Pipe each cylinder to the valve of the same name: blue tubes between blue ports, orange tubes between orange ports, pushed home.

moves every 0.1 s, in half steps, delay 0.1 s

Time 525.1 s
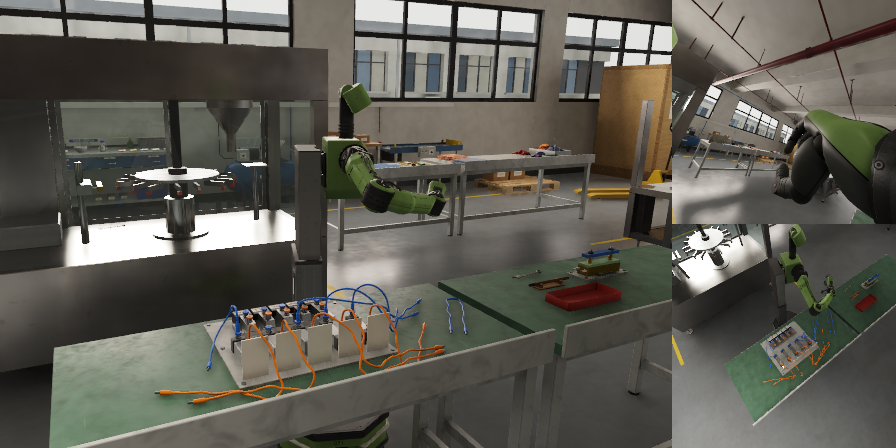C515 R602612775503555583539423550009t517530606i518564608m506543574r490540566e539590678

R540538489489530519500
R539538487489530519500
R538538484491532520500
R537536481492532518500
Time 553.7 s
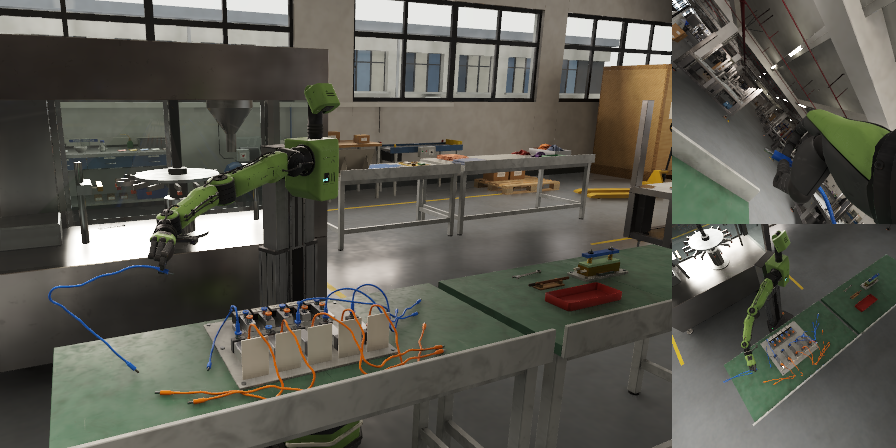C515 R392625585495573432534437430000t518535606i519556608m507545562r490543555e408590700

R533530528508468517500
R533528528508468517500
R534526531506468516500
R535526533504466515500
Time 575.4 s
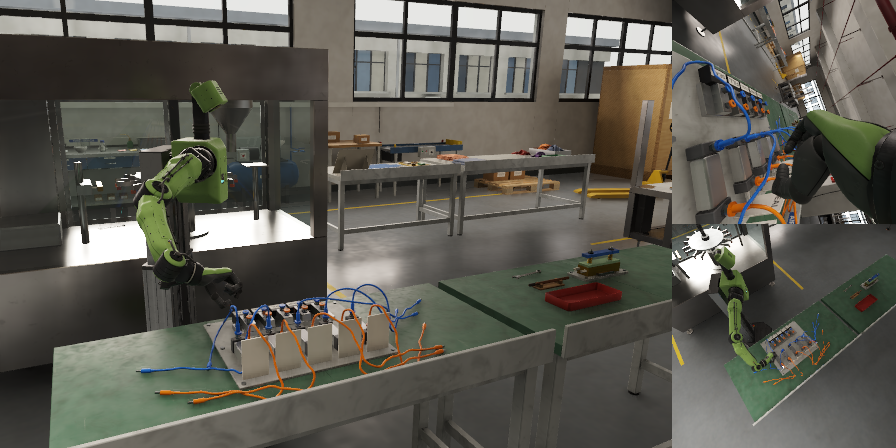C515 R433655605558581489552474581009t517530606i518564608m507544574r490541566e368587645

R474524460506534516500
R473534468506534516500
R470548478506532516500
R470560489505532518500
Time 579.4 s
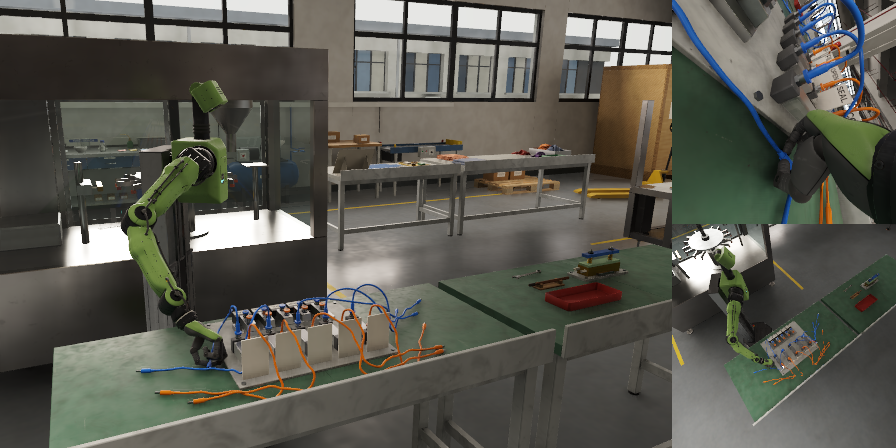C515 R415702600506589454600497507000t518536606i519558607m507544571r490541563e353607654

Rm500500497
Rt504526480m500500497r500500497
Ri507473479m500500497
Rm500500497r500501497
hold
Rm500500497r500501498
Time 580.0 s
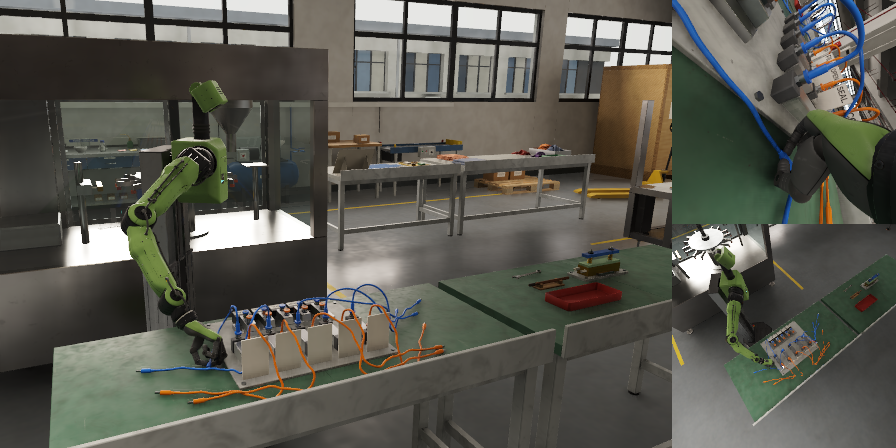C515 R415702600506589454600497507000t518537606i518559608m507544565r490541558e353607654

R500500500
Rm500501498r500501498
hold
hold
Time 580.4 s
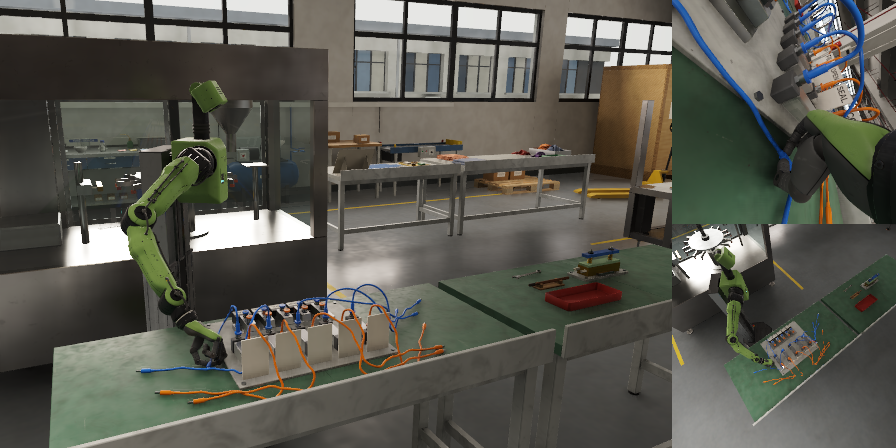C515 R415702600506589454600497507000t519537606i518559608m507545563r490542556e353607654

R500500500
hold
hold
hold
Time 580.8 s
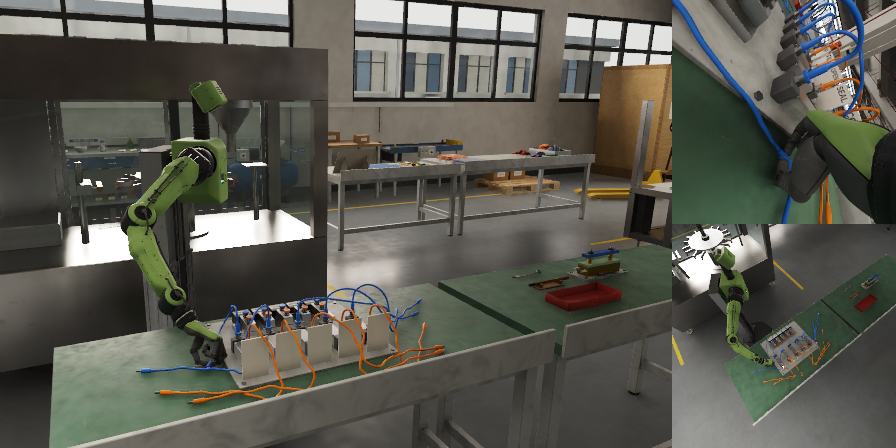C515 R415701600506589454600497507000t519537606i518559608m507545563r490543556e353607654

Rt502520487i505479486
Rt500506497i501493497
Rt500499500i500501500
Rt500498500i500503500
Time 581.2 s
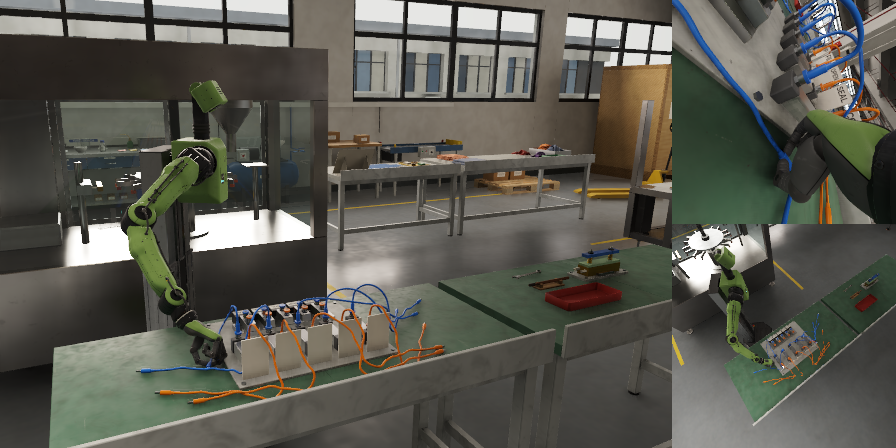C515 R415701600506589454600497507001t519536606i518558608m507545563r490543556e353607654

Rt500496500i499504500
Rt500495501i499504500
Rt500496500
Rt501497500i500502500
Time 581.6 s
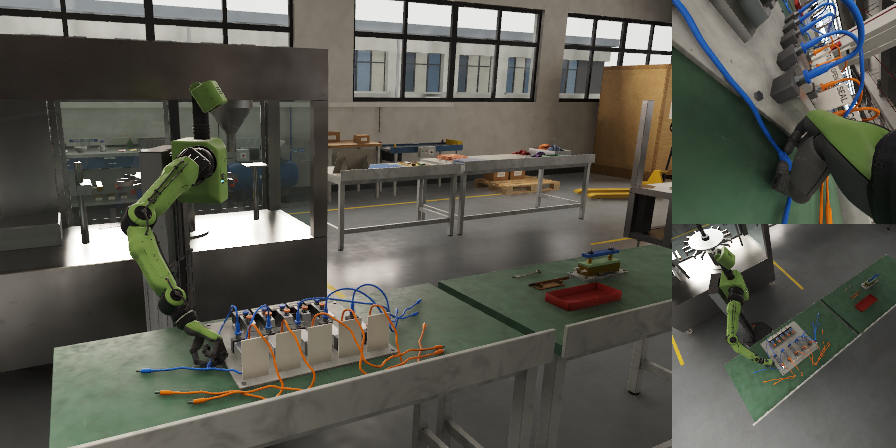C515 R415702600506589454600497507007t519532606i518563608m507545563r490543556e353607654

hold
R499504502
R497506501
R497506501t500500501
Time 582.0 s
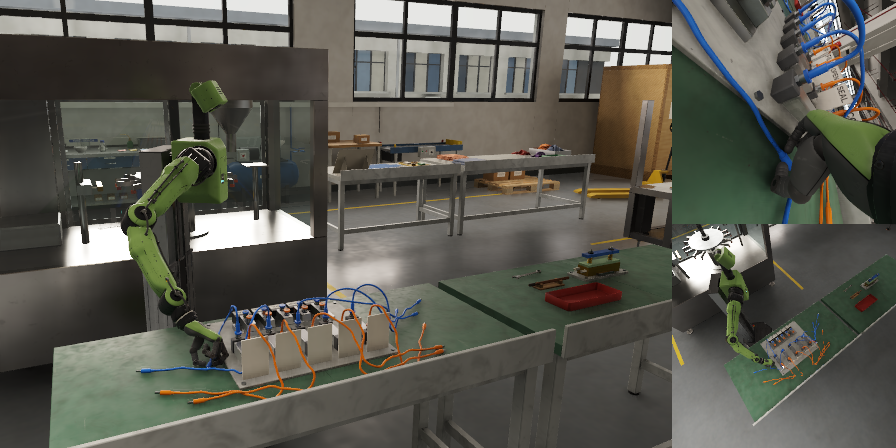C515 R415702600506589454600497507008t519531605i518564608m507545563r490543556e353607654

Ri500499500
R499506502500500500500t499500501m499498511r500498510
Rt500504499i501495498m500498509r500498509
Rt500510497i502490496m500500505r500499504
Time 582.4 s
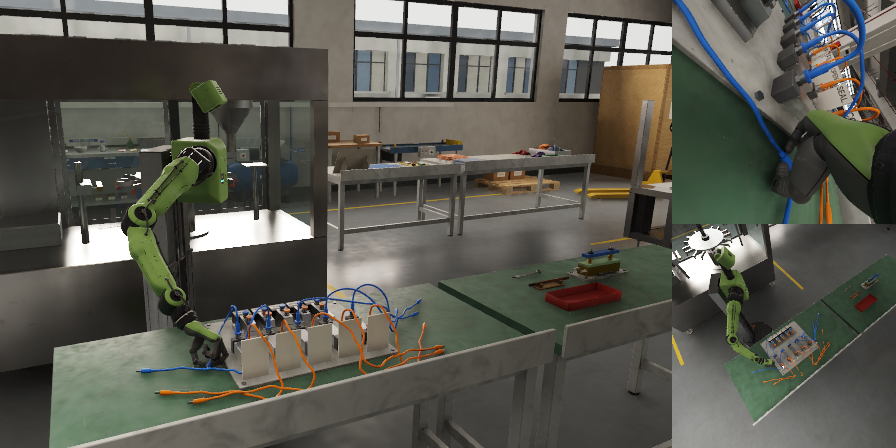C515 R415702600506589454600497507006t518532605i518563607m506543571r490541563e352608655

Rt502519491i504482490m500501498r500501498
Rt504526484i505478484m500500497r500500497
Rm500500497r500500497
Rt504526483i505477484m500500497r500501497
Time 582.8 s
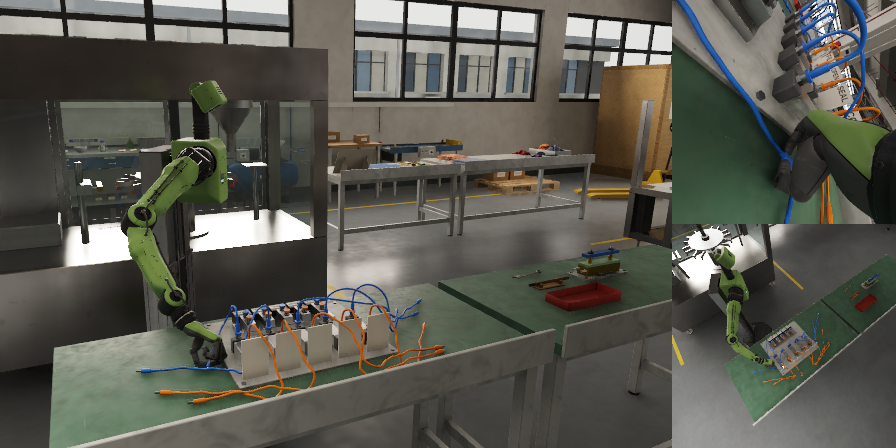C515 R414702600506589454600497507000t517536605i518559606m506544569r490541561e352608655

Rt504526482i505476483m500500497r500501497
Rt504525481m500500497r500501497
Ri505475482m500500497
hold
hold
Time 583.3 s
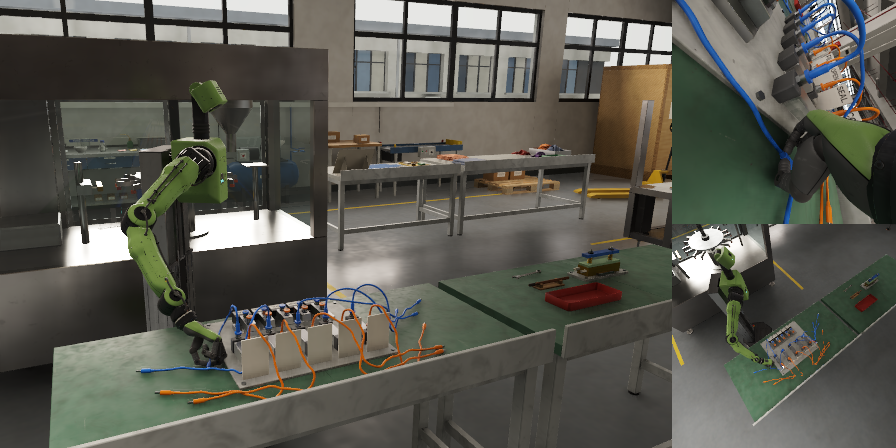C515 R414702600506589454600497507000t518537605i519560607m506544564r490542556e352608655

R501490498503500503500i505475481m500501499r500501499
R501474498508498508500
R501456498514496513500t504523482i505476482
R501448503517494516500t503520485i504479485m500501499r500501499
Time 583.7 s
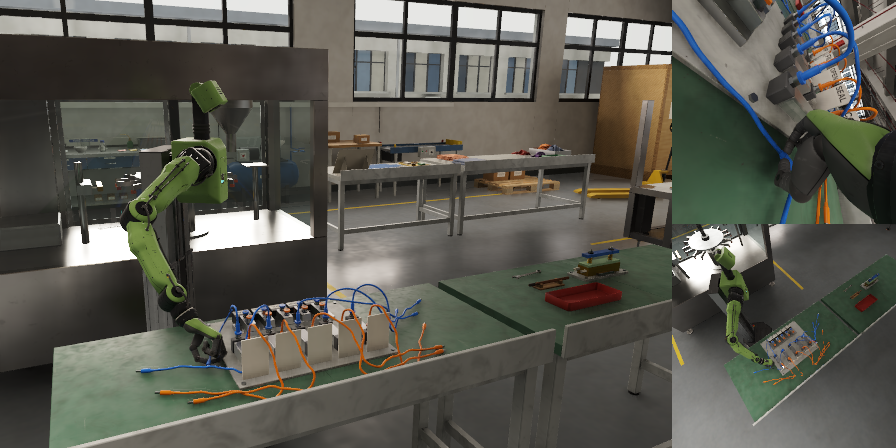C515 R414697600502591459600502509000t518537606i519559607m506545563r490543556e355598650

R501454503520490513500t502516489i503483489m500501498r500501498
R502464501520490509500t500513491i502487492
R500476500515494505500t500510493i502490494
R500484500512496503500t500510494m500500501r500500501
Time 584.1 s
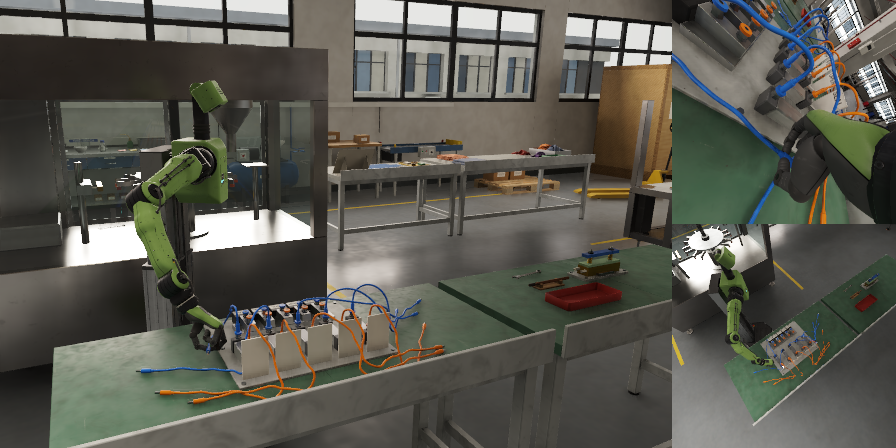C515 R415689600497596472598507516000t518538604i523558607m506546561r490544554e363587646

R497490501
hold
hold
hold
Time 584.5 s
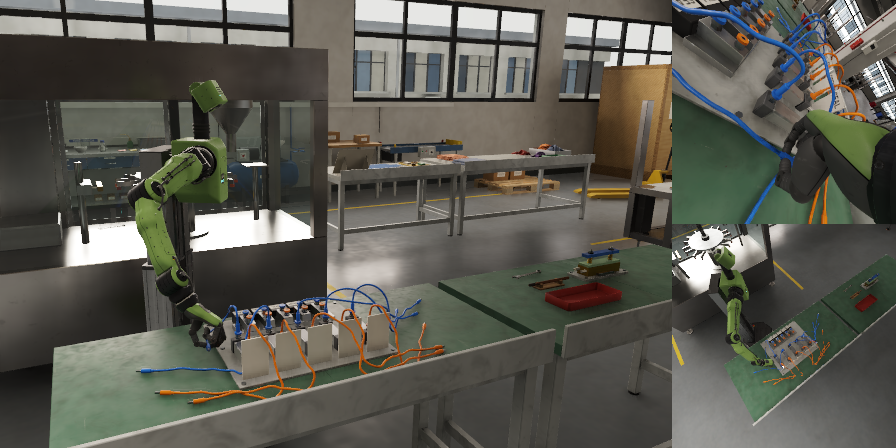C515 R414688600497597475598508517000t517537604i520558607m506546562r490544555e364586645

R497492497505498498500
R491480491512496499500
R483466488518494499500
R478456486522494501500
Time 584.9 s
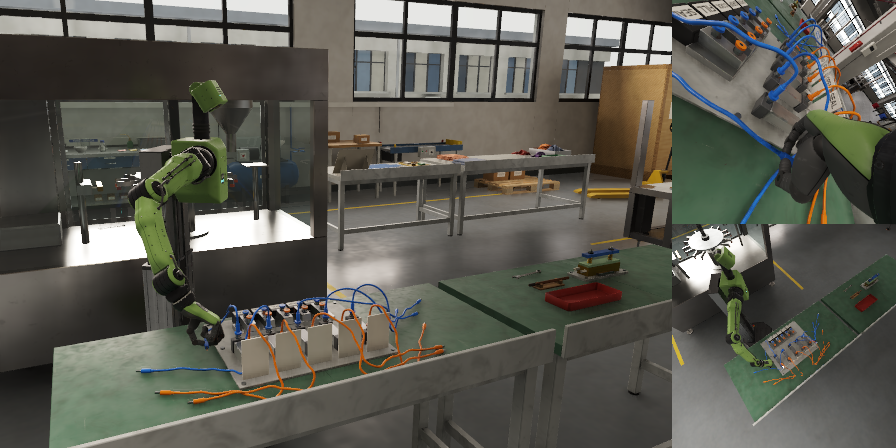C515 R412684599498598482598505520000t517537604i520558607m506546562r490544555e365585645

R474448484522496501500
R471442482523498502500t503511494i501488492
R457440479523504503500t504514492i502485490r500499501
R443442475520512504500t504517490i502483488
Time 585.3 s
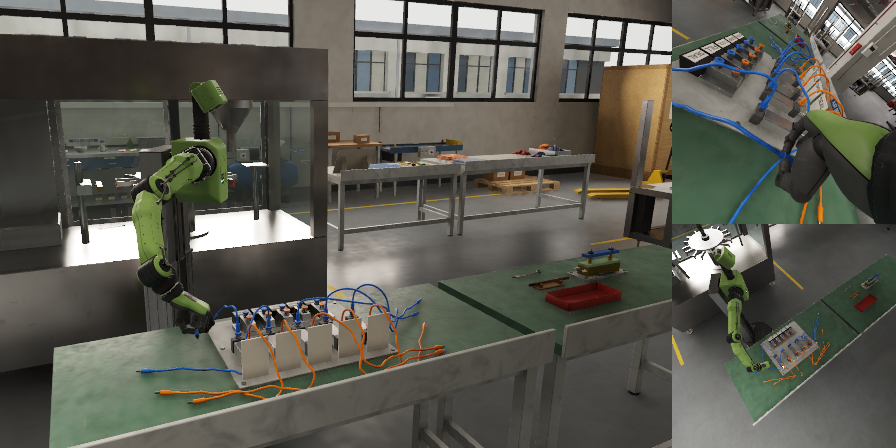C515 R405672595497600499598503521000t518537605i520558607m506546562r490544555e367583645

R429466473515522507500t504520487i503481486
R420496473508532506500t503522485i505479484
R418522477501536507500t503524483i506477482
R418534477497532507500t502522484i505478483
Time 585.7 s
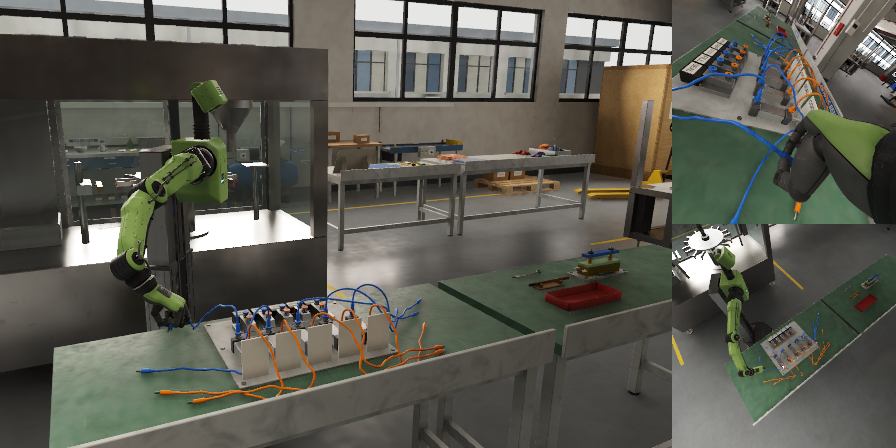C515 R391668590495600507600505503000t519538604i519558606m506546562r490543556e364585645

R415518471490520509500t502519488i504481487m500500499r500501499
R410498466484510511500t501515491i503485490m500500498r500501498
R408502466482512512500t500510494i502488493
R410522471478520510500t501509495i502489494m500500501
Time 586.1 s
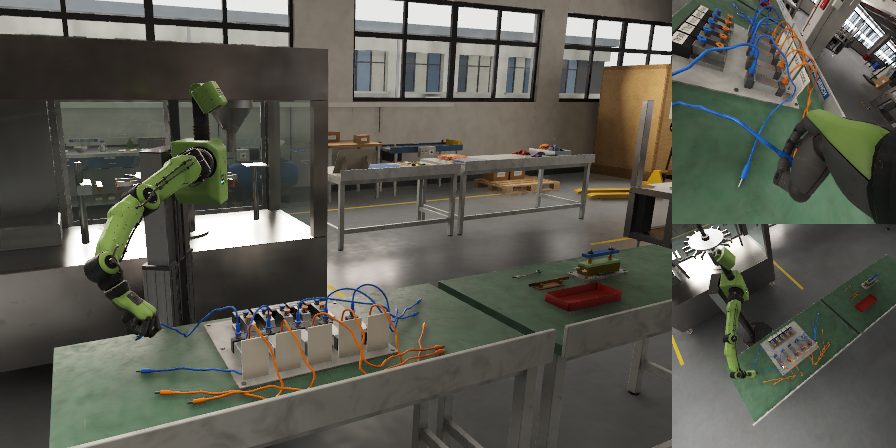C515 R368672583487599499598512486000t519538605i520558607m506546560r490544554e356591648

R427540478480528504500t501509495i501489493r500500501
R443550486484532502500t502513493i501487491
R459552488487534499500t502516490i502484489
R467548490491536496500t502519488i504482487
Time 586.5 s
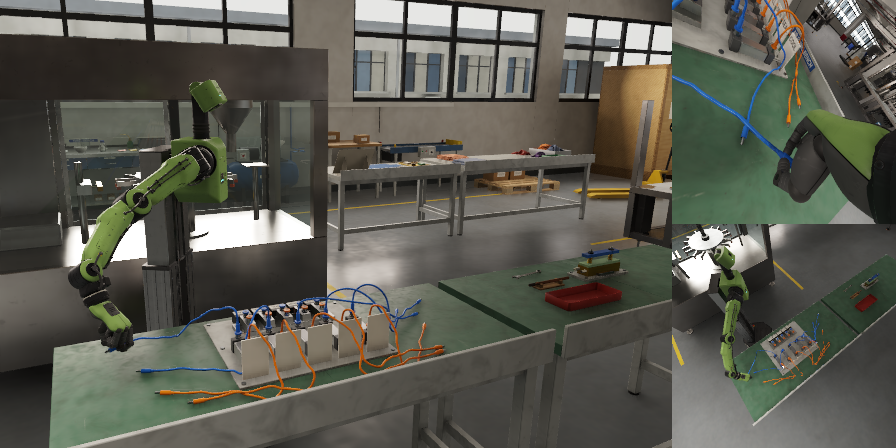C515 R355682579484598490592511462000t519537605i519558606m506546562r490544555e349596652

R472546494492536494500t502521486i505480485
R473542497492536494500t502518489i504483488
R473540497494536495500t501513492i503487491m500500499r500500499
R477540498494534495500t500511494i502488493
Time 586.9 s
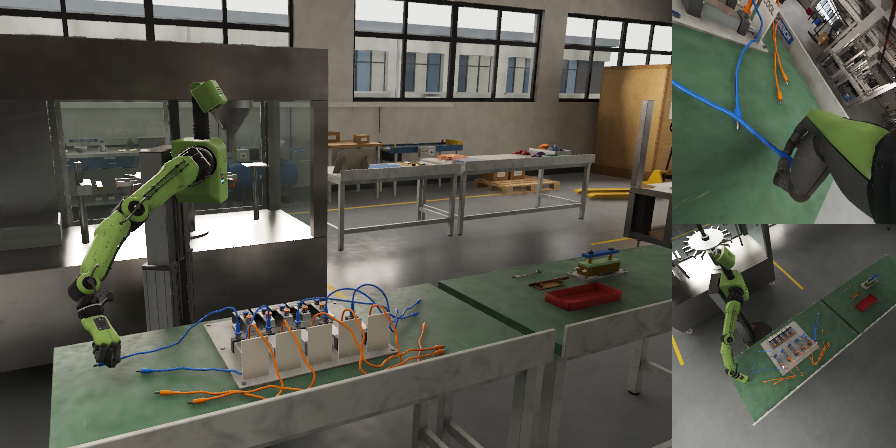C515 R348691578485598489578504438000t519538605i519558606m506546562r490544555e345603655

R481540498492532494500t500509495i502490494
R485536500491528496500m500500501r500500501
R490534502491518500500i498489493
R497530501490510502500
